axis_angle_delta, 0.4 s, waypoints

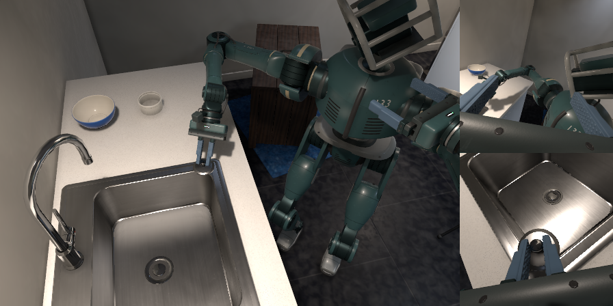R 434 -342 983, 66 22 -71, 31 -95 0, 20. L 342 91 1368, -44 -90 -7, -90 44 3, 110. Camera 986 100 1835, -55 -35 -76, -53 85 0

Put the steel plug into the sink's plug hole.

right position: 13.1 0.0 -0.9; rotation: 0.02 0.00 -1.00 22.2; gripper: 0.0
left position: 0.0 0.0 0.0
